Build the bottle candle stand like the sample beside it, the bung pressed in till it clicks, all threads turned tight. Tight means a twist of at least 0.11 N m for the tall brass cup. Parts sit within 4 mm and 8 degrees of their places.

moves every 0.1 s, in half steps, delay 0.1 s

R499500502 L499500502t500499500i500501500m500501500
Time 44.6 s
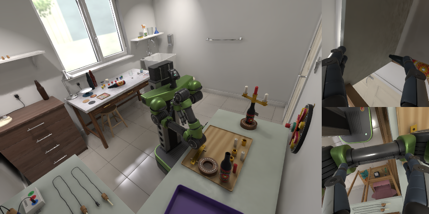C532 R505670476500600500563500422126t500425646i512574647m488574647e535695443 L593755535549437439539578451126t500575646i512426647m488426647e509741639

L493504505500502500500t500491500i500509500m500509500e488498493
L486508507498504499500t500488500i500512500m500512500e465494474
L485510506500504500500t500489499i500511499m500511499e447494457
L489508504500504500500t500490499i500510499m500510499e456496462
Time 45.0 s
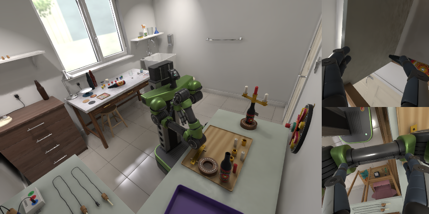C532 R505670476500600500563500422126t500425646i512574647m488574647e535696443 L592756535548437439539578450111t500565646i512437647m488437647e507741638

Lt500489500i500511500m500511500
R499498502 Lt500488500i500512500m500512500
Lt500488500i500512500m500512500
Lt500488500i500512500m500512500
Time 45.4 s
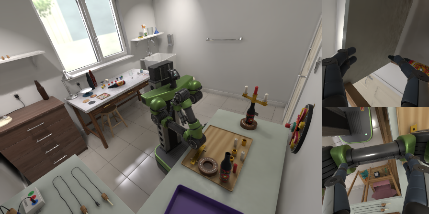C532 R505670476500600500563500422126t500425646i512574647m488574647e535696443 L591757535548437438538578450084t500551645i512450647m488450647e502740633

Lt500488500i500512500m500512500
Lt500488500i500512500m500512500
Lt500488500i500512500m500512500
Lt500497500i500502500m500502500
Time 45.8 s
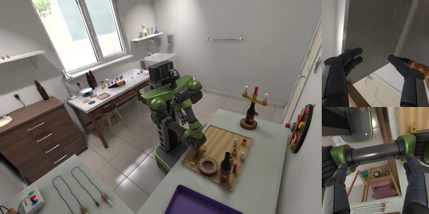C532 R505670476500600500563500422126t500425646i512574647m488574647e535695443 L591757535547437438538578450054t500536646i512465647m488465647e502741633

L499498502t500490498i500508499m500508499
Lt500496500i500505500m500505500
Lt500491498i500507499m500507499
Lt500500501i500501501m500501501
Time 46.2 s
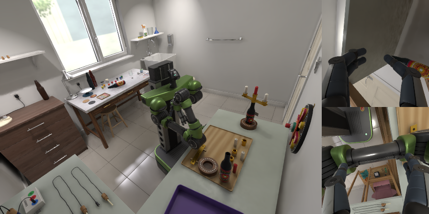C532 R505670476500600500563500422126t500425646i512574647m488574647e535695443 L591756535547437438538578450040t500528645i512471646m488471646e502740633

hold
Li500499500m500499500
B498496493
B495487480
B491477462
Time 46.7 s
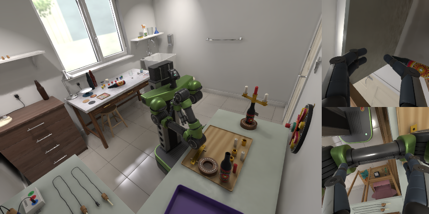C532 R505670476500600500562500422126t500425646i512574647m488574647e534695442 L591757535547437438537578450038t500528646i512473646m488473646e502740633

B486468447
B483461436
B481457431
B481458430
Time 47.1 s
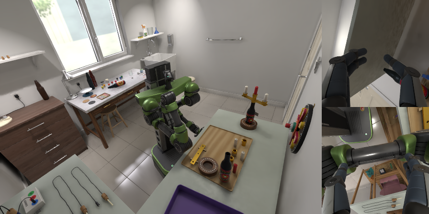C532 R480670473500600500551501414126t500425646i512574647m488574647e504695436 L573756519538437432530578445038t500528646i512473646m488473646e499740629

B482461434
B484466442
B488473455
B493483471
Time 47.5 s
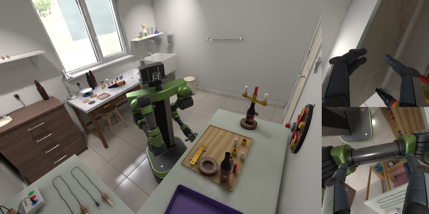C532 R445670475500600500533500406126t500425646i512574647m488574647e463695433 L546756503524437426520578440038t500528646i512473646m488473646e494740624

B497493488
hold
hold
hold
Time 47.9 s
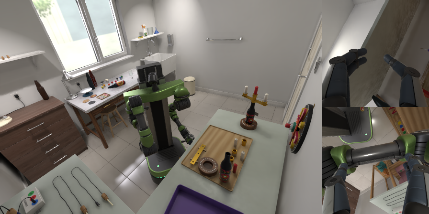C532 R437670477500600500528500404126t500425646i512574647m488574647e452695434 L538756499521437425516578439038t500528646i512473646m488473646e493740623

hold
hold
hold
hold
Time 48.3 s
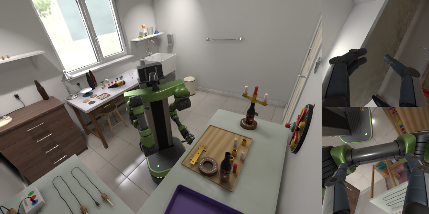C532 R437670477500600500529500404126t500425646i512574647m488574647e452695434 L539756499521437425516578440038t500528646i512473646m488473646e493740623

R499498502 L499498502
R499492502e500494500 L499492502e500494500
R499484502e500486500 L499484502e500486500
R500476503e500476500 L500476500e500476500
R500470503e500470500 L502470501e500468500
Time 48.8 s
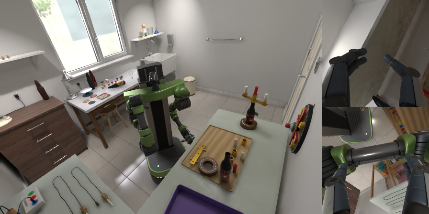C532 R437668476500600500529500404126t500425646i512574647m488574647e452694434 L538755499521437425516578439038t500528646i512473646m488473646e493740623

R500462503e500462500 L502462501e500462500
R499454502e500454500 L499454502e500454500
R499444502e500446500 L499444502e500448500
R499438502e500438500 L499438502e500442503
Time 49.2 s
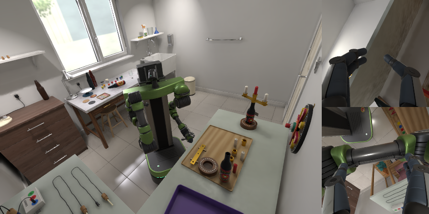C532 R437662477500600500529500404126t500425646i512574647m488574647e452688434 L539748499521437425516578440038t500528646i512473646m488473646e493734623

R500434503e501434498 L499434502e500442503
R500440503e500440500 L500440503e500444503
R500442503e500442500 L502442501e502446501
R499446502e500448500 L502446501e500446500
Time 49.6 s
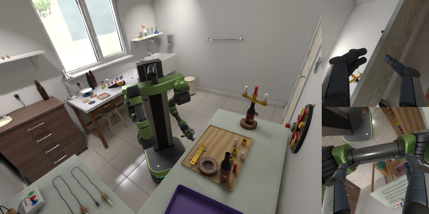C532 R437651477500600500529500404126t500425646i512574647m488574647e452678434 L539738499521437425516578440038t500528646i512473646m488473646e493724624

R499446502e500448500 L500446500e500446500
R499446502e500448500 L499446502e498446499
R499446502e500446500 L499444502e500446500
R500444503e500444500 L499444502e500446500
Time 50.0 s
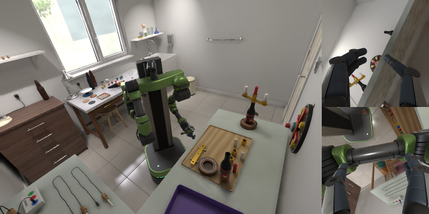C532 R437642477500600500529500404126t500425646i512574647m488574647e452669434 L539729499521437425516578440038t500528646i512473646m488473646e493715624

R500446503e500446500 L500446503e500446500
R500444503e500446500 L500444503e500446500
R499446502e500448500 L500446503e500448500
R499448502e500448500 L500446500e500450500
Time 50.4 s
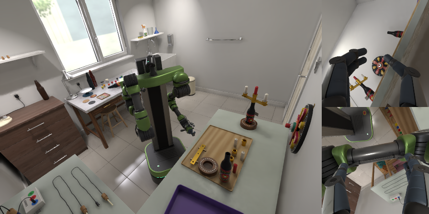C532 R437633477500600500529500404126t500425646i512574647m488574647e452659434 L539719499521437425516578439038t500528646i512473646m488473646e493705624

R499450502e500450500 L500450500e500450500
R500448503e500450500 L500450500e501448498
R500444503e500446500 L499446502e500444500
R500444503e500446500 L499444502e500444500
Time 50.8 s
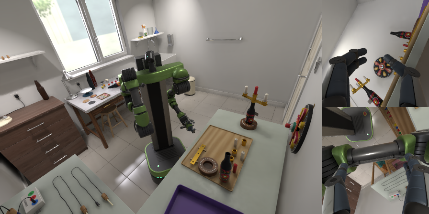C532 R437624476500600500529500404126t500425646i512574647m488574647e452651434 L539711499521437425516578440038t500528646i512473646m488473646e493697624

R497446503e500448500 L500446503e500446500
R497448503e500450500 L500448503e498448499
R499446502e500446500 L500446503e500448500
R499446502e500446500 L499444502e500448500
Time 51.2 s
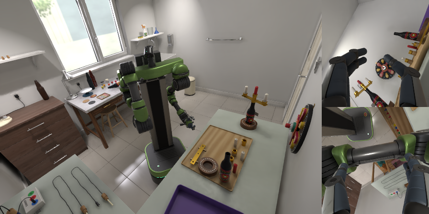C532 R437615477500600500529500404126t500425646i512574647m488574647e452642434 L539702499521437425516578440038t500528646i512473646m488473646e493688624

R500446503e500448500 L499446502e500448500
R500450503e500450500 L499448502e500448500
R500448503e500448500 L500448503e500448500
R499448502e500450500 L500448503e500448500
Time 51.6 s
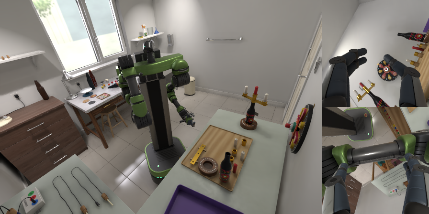C532 R437606477500600500529500404126t500425646i512574647m488574647e452633434 L539693499521437425516578440038t500528646i512473646m488473646e493679624

R499448502e500450500 L499450502e500448500
R499448502e500450500 L499448502e501448498
R499448504e500448500 L500448500e500448500
R499444504e500444500 L502444501e500446500
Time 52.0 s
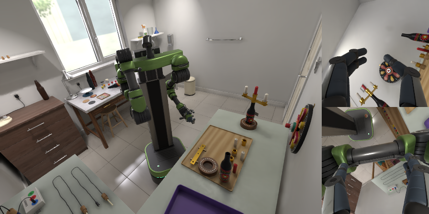C532 R437598476500600500529500404126t500425646i512574647m488574647e452624434 L539685499521437425516578440038t500528646i512473646m488473646e493670624

R499446504e500446500 L500444503e500446500
R499444502e500446500 L500444503e500446500
R499446502e500448500 L499446502e500446500
R499444502e500446500 L499444502e500446500
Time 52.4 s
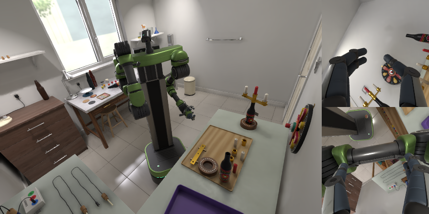C532 R437588477500600500529500404126t500425646i512574647m488574647e452615434 L539675499521437425516578440038t500528646i512473646m488473646e493661624

R500446503e500446500 L499446502e500446500
R500446503e500446500 L500446503e500446500
R500446503e500448500 L500446503e498446499
R500450503e500450500 L500448503e498448499
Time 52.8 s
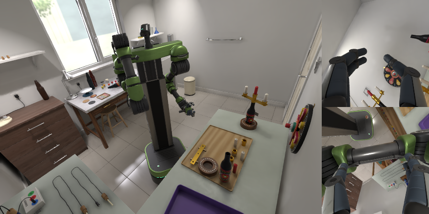C532 R437579476500600500529500404126t500425646i512574647m488574647e452606434 L539666499521437425516578440038t500528646i512473646m488473646e493652624

R497456503e500456500 L499454502e498452496
R497462503e499464502 L499462502e498456496
R497470503 L499472502e500466497
R500480503 L499480502e500478497
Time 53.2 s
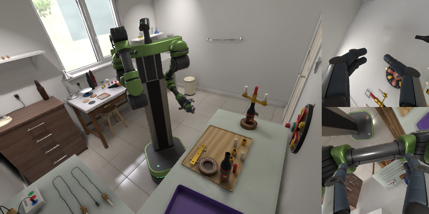C532 R437572477500600500529500404126t500425646i512574647m488574647e452598434 L539658499521437425516578440038t500528646i512473646m488473646e493643623

R500488503 Le500490500
hold
L500496503
hold
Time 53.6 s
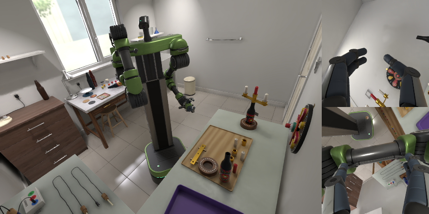C532 R437570477500600500529500404126t500425646i512574647m488574647e452596434 L539657499521437425516578440038t500528646i512473646m488473646e493641623

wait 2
L505498478503502505500e539512506
L511498452507506514500e570530503
L518494414509506523500e599556486
L524492388509506530500
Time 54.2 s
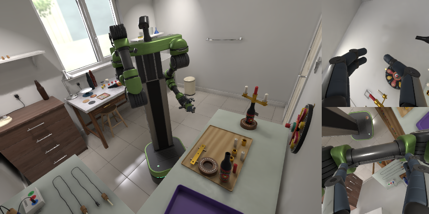C532 R437570477500600500529500404126t500425646i512574647m488574647e452595434 L539656496521439424514579441038t500528646i512473646m488473646e498642623

L529486376507504539500
L532484376502500548500
L534484386500498557500
L536486393498494563500
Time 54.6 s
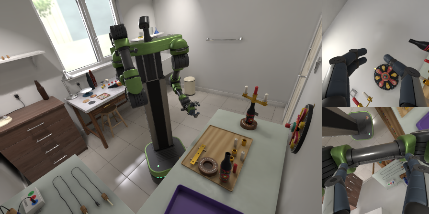C532 R437570476500600500529500404126t500425646i512574647m488574647e452595434 L545655476531447421495582443038t500528646i512473646m488473646e512656614

L535490400497494567500
L534494401496492569500
L531498402497492570500
L527500401497492570500
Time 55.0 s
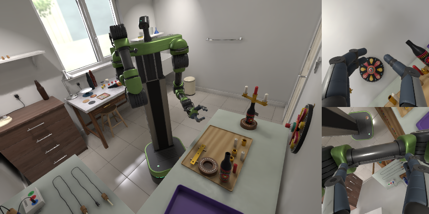C532 R437570477500600500529500404126t500425646i512574647m488574647e452595434 L551654460549459423470575441038t500528646i512473646m488473646e518669597

L524498398499492571500
L521498396499492571500
L519498394501492571500
L515498393503492569500
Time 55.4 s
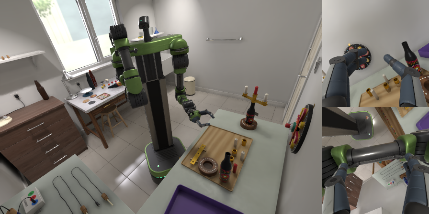C532 R437570477500600500529500404126t500425646i512574647m488574647e452595434 L556655441566485427443554437038t500528646i512473646m488473646e522677576

L512496394506490569500
L509494391507490570500
L509492391510488570500
L508492393511488569500
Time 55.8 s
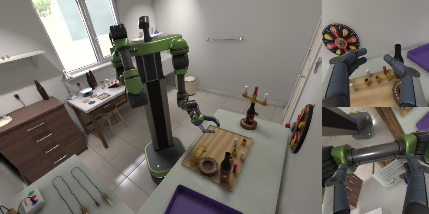C532 R437570476500600500529500404126t500425646i512574647m488574647e452595434 L559655424571511430431532435038t500528646i512473646m488473646e524680550

L507490397514486568500
L507488403517484568500
L509486410521482566500
L510486415522482565500
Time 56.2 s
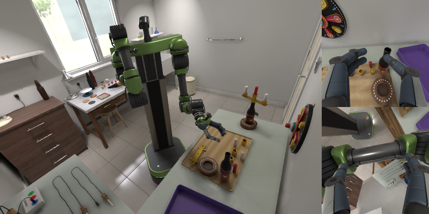C532 R437570476500600500529500404126t500425646i512574647m488574647e452595434 L560655406565543437428508431038t500528646i512473646m488473646e528674523

L511488424526480563500
L513490433527478561500
L514492442530476558500
L514494452531476557500
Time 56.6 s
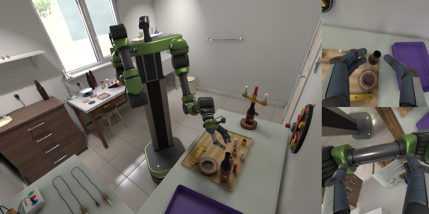C532 R437570476500600500529500404126t500425646i512574647m488574647e452595434 L562654390547576455439491422038t500528646i512473646m488473646e533662500

L515498463535474555500
L513500475537472553500
L513504485535472549500
L509506492534472543500
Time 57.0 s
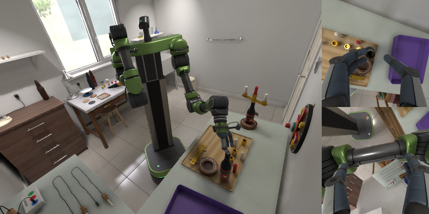C532 R437570476500600500529500404126t500425646i512574647m488574647e452595434 L564655383524595478455491411038t500528646i512473646m488473646e541647484

L508508499528478536500
L505508504523482526500
L503506505513488516500
L502502504506494508500
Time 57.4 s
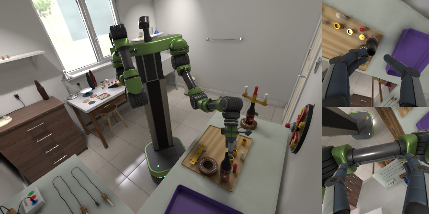C532 R437570476500600500529500404126t500425646i512574647m488574647e452595434 L565656383505600496468498405038t500528646i512473646m488473646e546636477

hold
L497498503
hold
hold
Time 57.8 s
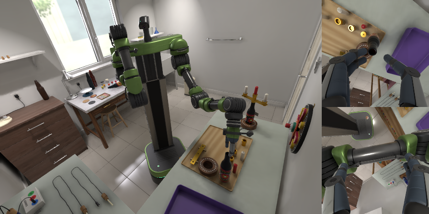C532 R437570477500600500529500404126t500425646i512574647m488574647e452595434 L565657383500600500472500404038t500528646i512473646m488473646e547635476

hold
L498516509
L496534515
L497558516
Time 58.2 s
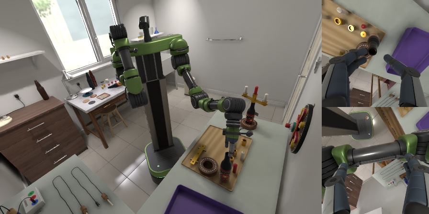C532 R437570477500600500529500404126t500425646i512574647m488574647e452595434 L565658383500600500472500404038t500528646i512473646m488473646e547635477

L498570512
L501568506
L499554502
L499532502
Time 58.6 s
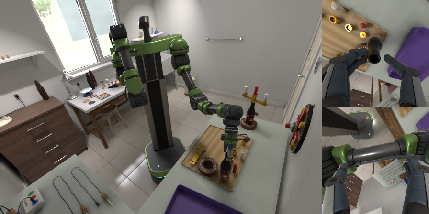C532 R437570477500600500529500404126t500425646i512574647m488574647e452595434 L565668385500600500472500404038t500528646i512473646m488473646e546641480

hold
hold
hold
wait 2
Lt500495500i500503500m500503500
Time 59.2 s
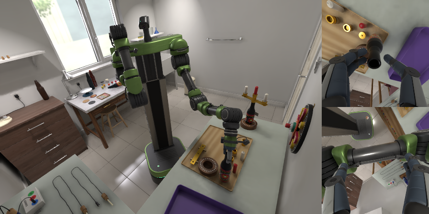C532 R437570477500600500529500404126t500425646i512574647m488574647e452595434 L564672385500600500472500404038t500528646i512473646m488473646e545642481

Lt500488500i500511500m500511500
Li500511500m500511500
Lt500494500i500506500m500506500
Lt500499500i500499500m500499500
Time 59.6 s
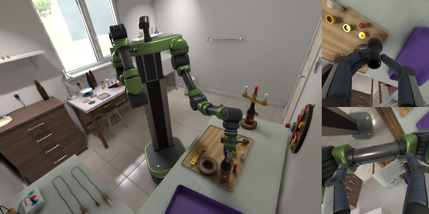C532 R437570477500600500529500404126t500425646i512574647m488574647e452595434 L565672385500600500472500404021t500519646i512481647m488481647e545642481

Lt500490496i500506498m500506498
Lt500482492i500513495m500513495
Lt500478489i500518493m500518493
Lm500518493
L500494503t500479490i500518493m500519493
L499490502i500519493
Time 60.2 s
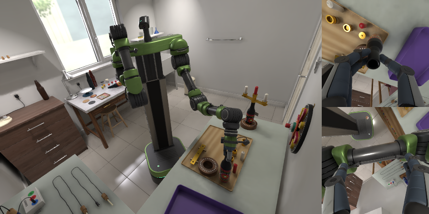C532 R437570476500600500529500404126t500425646i512574647m488574647e452595434 L565673385500600500472500404017t500515644i512482646m488481646e545642481

L499476502498498499500
L496458505
L493434512498494499500
L484416523500492500500
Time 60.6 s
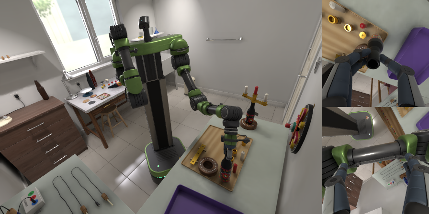C532 R437570476500600500529500404126t500425646i512574647m488574647e452595434 L565670385500600500473500404016t500515644i512482646m488482646e545642481

L469412542
L452424559500498500500
L432452576500506500500
L422480583502512501500
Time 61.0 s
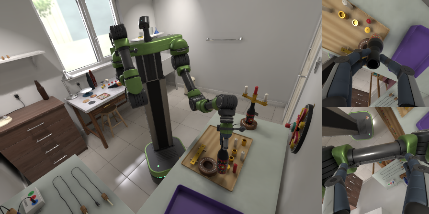C532 R437570476500600500529500404126t500425646i512574647m488574647e452595434 L559655392501600499476499403016t500515644i512482646m488482646e544642481

L420506579502518501500
L432522568502518501500
L452532546502516501500
L473532527502510501500
